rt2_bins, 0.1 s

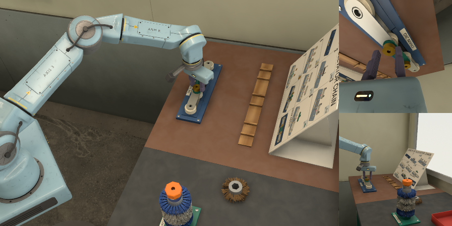R 718 36 72, 0 0 -100, -30 96 0, 34. Base. Camera 245 -832 1056, 26 61 -75, 87 -49 -10

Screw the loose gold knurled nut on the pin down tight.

0 126 127 129 128 128 163 133 128 128 128
